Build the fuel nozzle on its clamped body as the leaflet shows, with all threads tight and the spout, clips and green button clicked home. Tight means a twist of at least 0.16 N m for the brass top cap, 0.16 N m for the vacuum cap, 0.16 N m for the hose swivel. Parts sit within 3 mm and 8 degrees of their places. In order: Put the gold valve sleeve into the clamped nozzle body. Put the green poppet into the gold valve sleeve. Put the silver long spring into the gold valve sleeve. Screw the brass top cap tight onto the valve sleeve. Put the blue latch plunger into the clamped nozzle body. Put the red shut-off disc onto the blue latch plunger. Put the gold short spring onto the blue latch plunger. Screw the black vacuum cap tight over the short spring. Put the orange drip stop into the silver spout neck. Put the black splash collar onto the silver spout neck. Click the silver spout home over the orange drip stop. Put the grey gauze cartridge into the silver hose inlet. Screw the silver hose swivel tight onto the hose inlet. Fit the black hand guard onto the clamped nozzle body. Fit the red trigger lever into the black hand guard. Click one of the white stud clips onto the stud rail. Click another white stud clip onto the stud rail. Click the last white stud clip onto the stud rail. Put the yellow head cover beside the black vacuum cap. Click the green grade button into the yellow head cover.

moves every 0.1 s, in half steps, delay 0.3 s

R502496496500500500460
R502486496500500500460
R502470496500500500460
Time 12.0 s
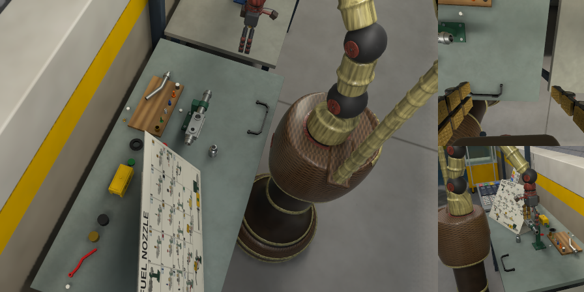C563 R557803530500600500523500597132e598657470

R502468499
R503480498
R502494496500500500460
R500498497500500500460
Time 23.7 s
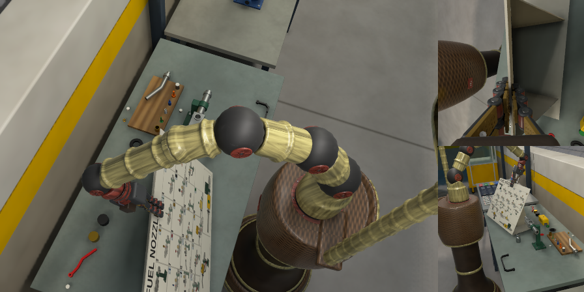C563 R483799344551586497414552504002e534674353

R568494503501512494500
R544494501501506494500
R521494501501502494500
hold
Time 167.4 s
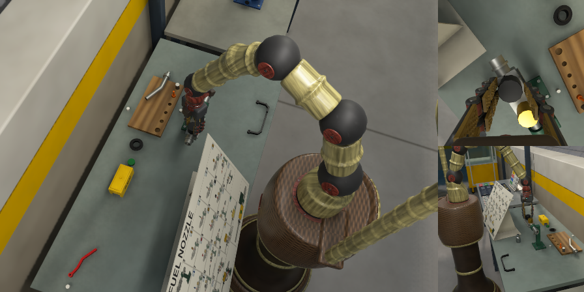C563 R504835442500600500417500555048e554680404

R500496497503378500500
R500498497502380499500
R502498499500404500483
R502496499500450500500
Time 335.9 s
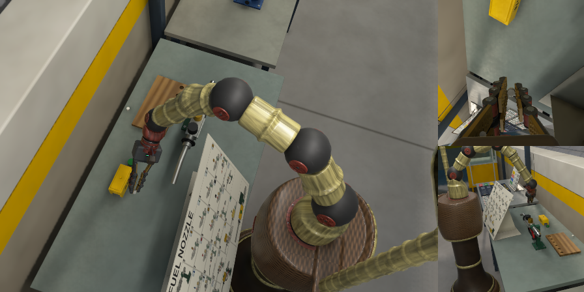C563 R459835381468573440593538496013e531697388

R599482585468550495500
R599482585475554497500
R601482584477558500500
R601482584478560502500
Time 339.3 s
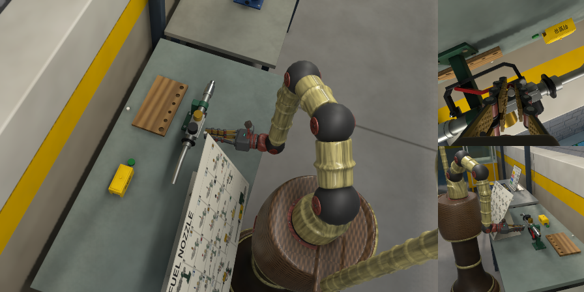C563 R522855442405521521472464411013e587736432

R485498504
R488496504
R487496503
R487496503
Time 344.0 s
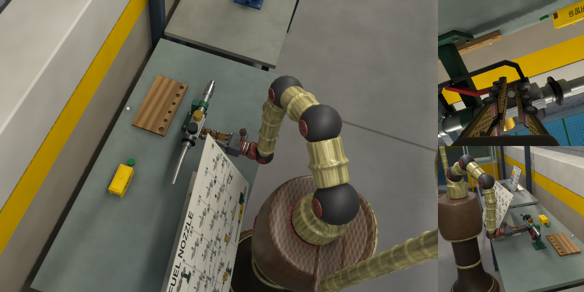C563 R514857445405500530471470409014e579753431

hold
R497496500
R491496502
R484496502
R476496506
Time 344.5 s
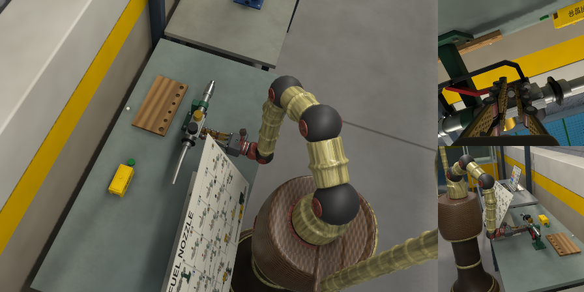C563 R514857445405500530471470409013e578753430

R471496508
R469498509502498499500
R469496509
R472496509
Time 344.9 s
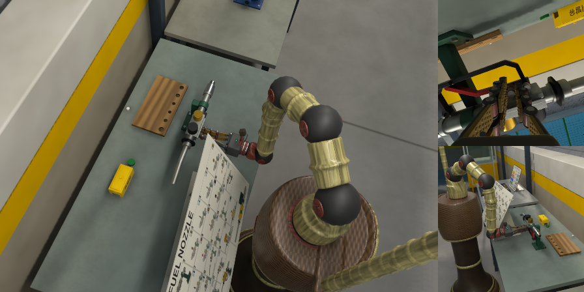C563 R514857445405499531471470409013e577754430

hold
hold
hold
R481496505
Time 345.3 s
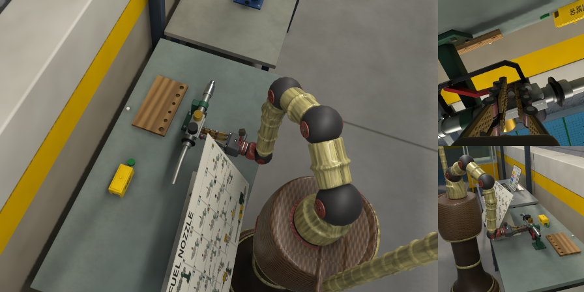C563 R513857445405499531471470409013e576754430

R491496502
R499496498
R506498495
R508498494
hold
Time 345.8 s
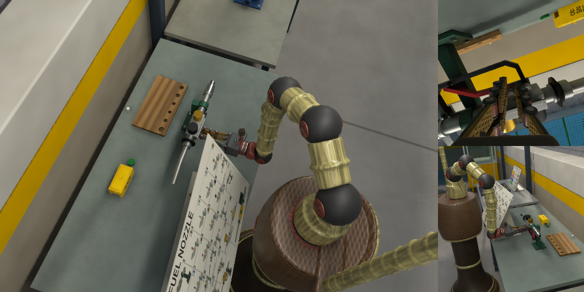C563 R513857445405499530471470409013e577753430

hold
R508498494
R509498493
hold
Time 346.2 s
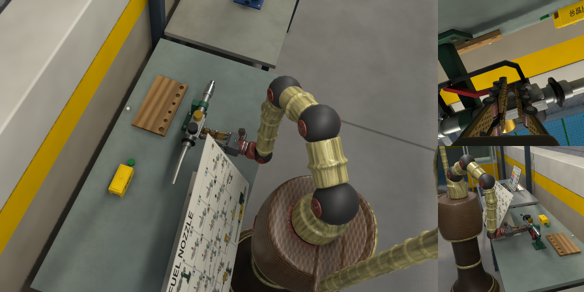C563 R513857445405499530471470409013e578753430

hold
hold
R506498495
R502496496500500500510
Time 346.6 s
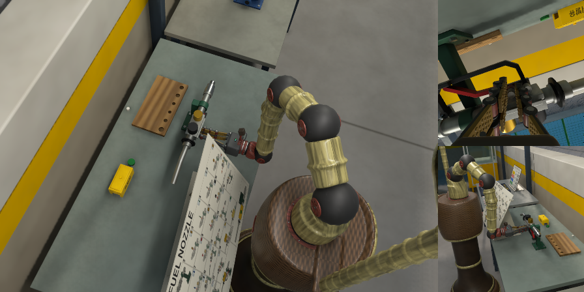C563 R513857445405500530471471409013e578753430

R500496497500500500505
hold
hold
R503496498
R511496494
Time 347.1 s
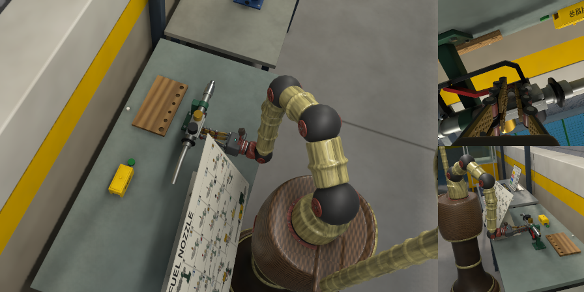C563 R513857445405500530471470409015e578753430

R520496490
R535486480494496502500
R542470475487490503510
R532438470473478501500
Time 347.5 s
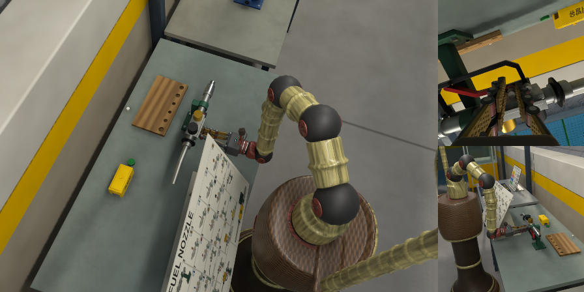C563 R514857445405500530471471409018e579753431

R519408462462466499500
R506384459452456494500
R498376456452450487500
R492376458460450478500
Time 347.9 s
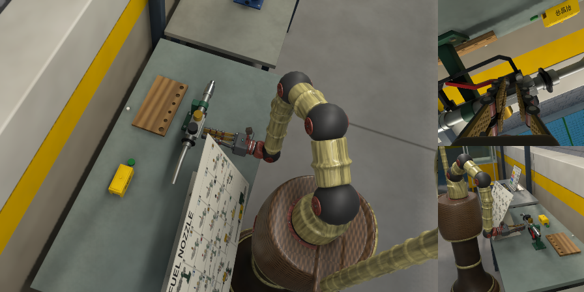C563 R520849440402503521480459411020e588740433

R484388459469450471500
R458422472482450464500
R426462486492450458500
R396500500503452455500
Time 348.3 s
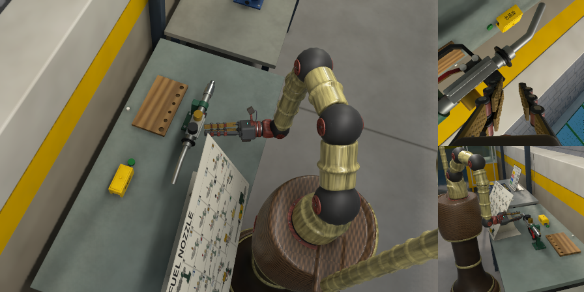C563 R520826432402516487499434424028e590708428

R379524508510452454500
R375532511516456455500
R376532513520462457500
R376530513524472459500
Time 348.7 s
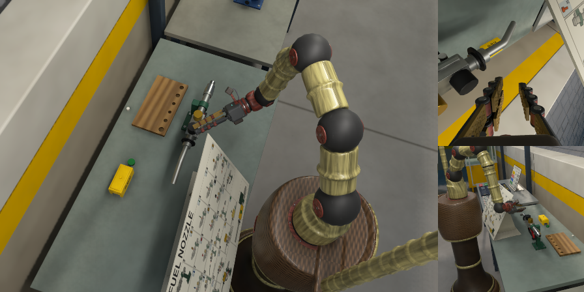C563 R504821430420542456504431428028e571696421

R377532512529484462500
R377532515533492464500
R377534515534496466500
R381542516535498470500
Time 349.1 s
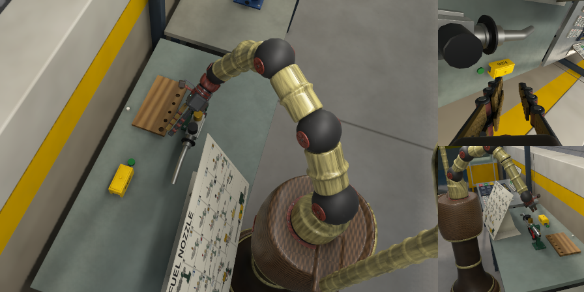C563 R479829433450568447504441420028e549700414

R387554517535502473500
R398570519534508481500
R407584517531514488500
R417596517531516494500
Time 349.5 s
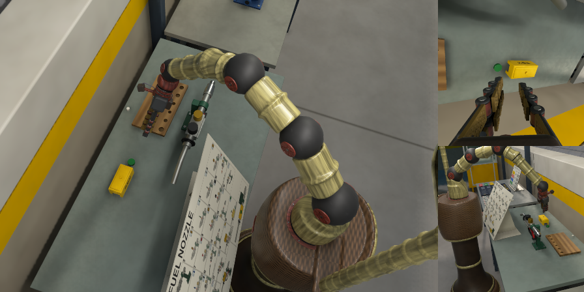C563 R454838436470588464496461408028e530708405

R418596518531516494500
R422592517529516495500
R428586515528514496500
R447564511522510498500
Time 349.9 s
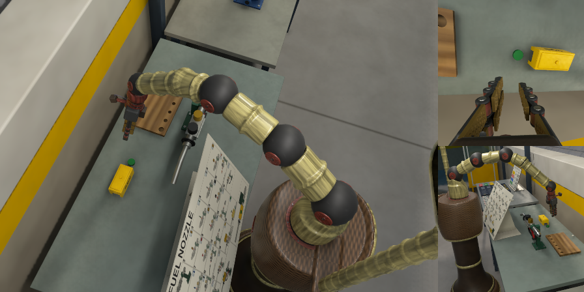C563 R434855440476596485486482403028e517727399

R469538506514508499500
R490512503508506501500
hold
R506498498501500502500
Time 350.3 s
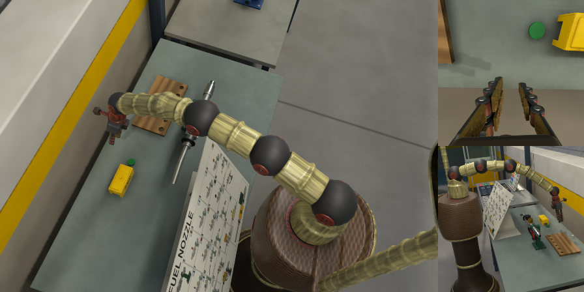C563 R420871443479598503479498402028e510745394

hold
hold
R503496498 B500497500
B499488500
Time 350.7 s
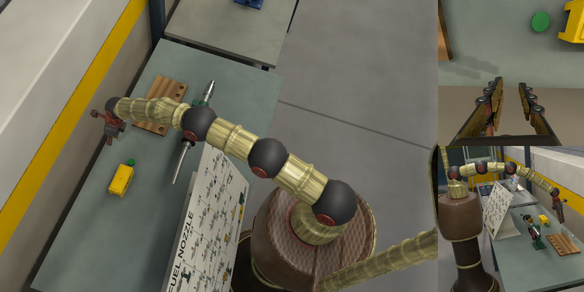C563 R419872443478597505477500403028e510746394

B498474500
B497460500
B497450501
B496443501
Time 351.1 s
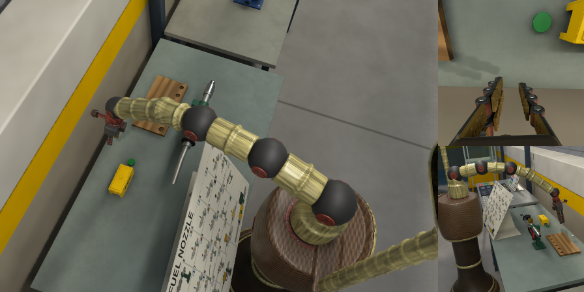C563 R419872445478597506477501403028e511746398

B496440500
B496440500
B496445500
B496454500
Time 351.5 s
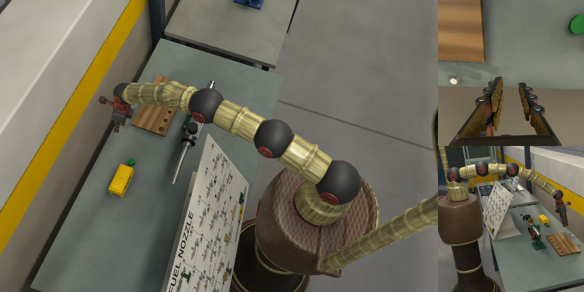C563 R426872466478597505477500403028e518746419

B497465500
B498479500
hold
hold
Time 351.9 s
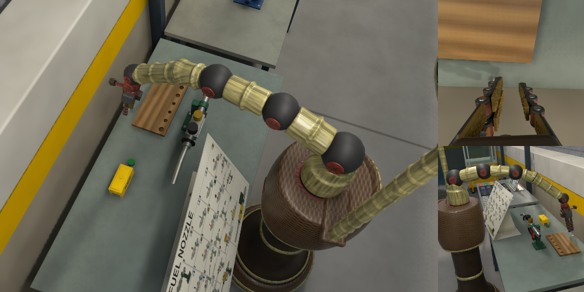C563 R432873484478597505477500403028e523746434

hold
hold
hold
hold
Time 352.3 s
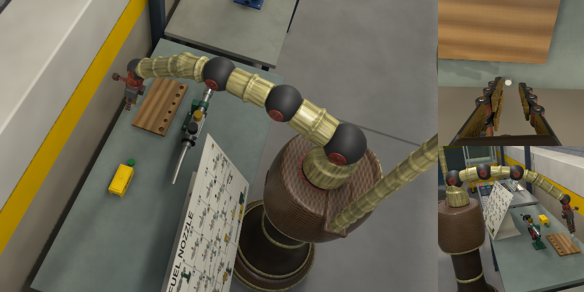C563 R433872488478597505477500403028e524746439

hold
hold
hold
R506496498
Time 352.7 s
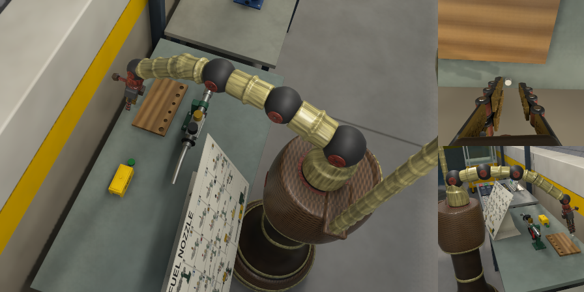C563 R433872489478597505477500403028e525746439

R508498501
R508506504
R507514502
R503518500
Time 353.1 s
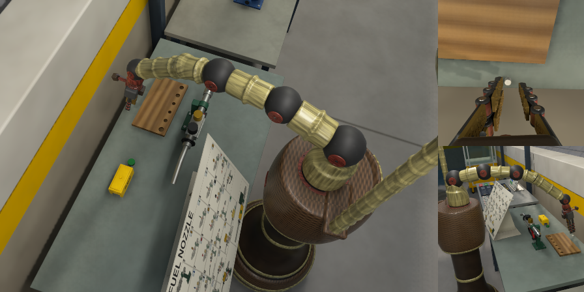C563 R434872488478597505477500403028e525746439

R499512498
hold
hold
hold
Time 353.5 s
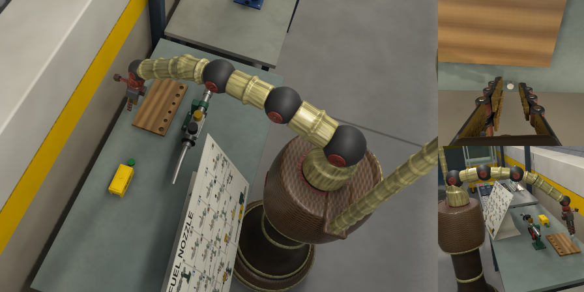C563 R434876490478597505477500403028e525750440

R505496496
hold
R503496498
hold
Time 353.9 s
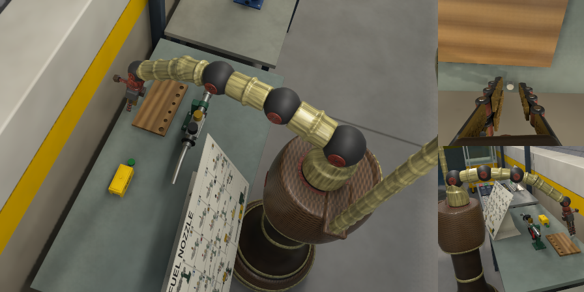C563 R434876489478597505477500403028e525750440

R504494499
hold
hold
hold
R502502496
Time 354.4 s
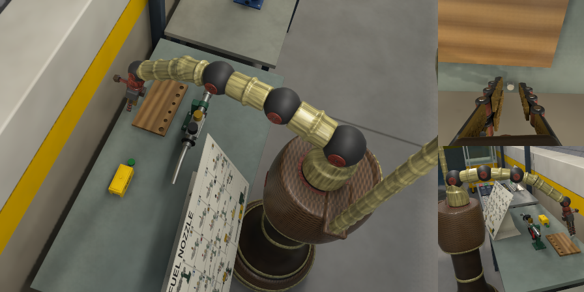C563 R434876490478597505477500403028e525750440

R499510496
R498522497
R496526498
R497522500501502502500
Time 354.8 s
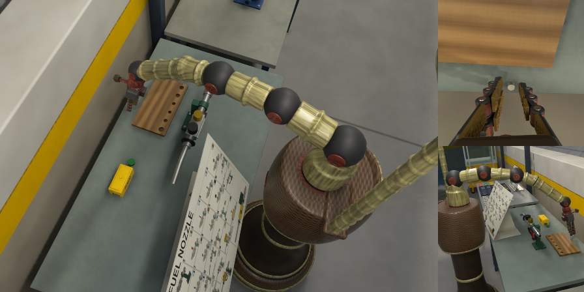C563 R434878490478597505477500403028e525752440

R499512498
hold
hold
hold
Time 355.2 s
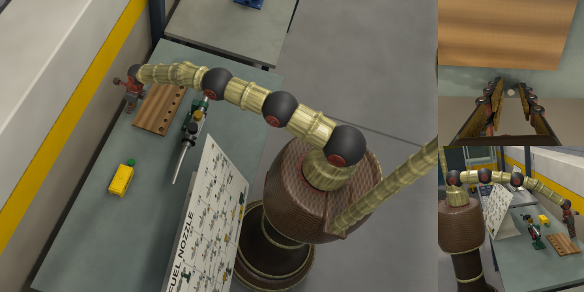C563 R433883490478597505477500403028e525759439

R503498498500500500479
hold
hold
hold
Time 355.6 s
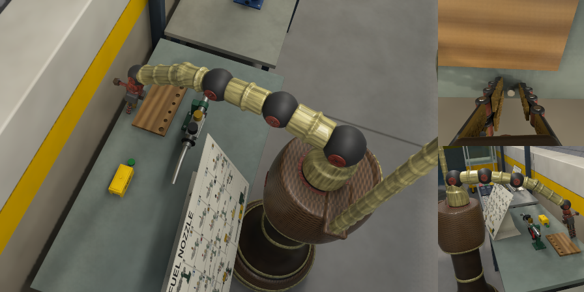C563 R433883490478597506476500403028e525760439

hold
hold
R504496495
hold
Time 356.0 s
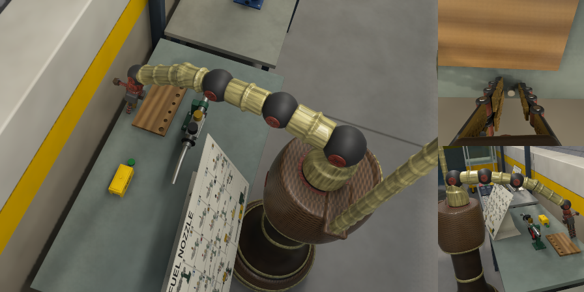C563 R432883490478597506476500403025e525760439

hold
hold
hold
hold
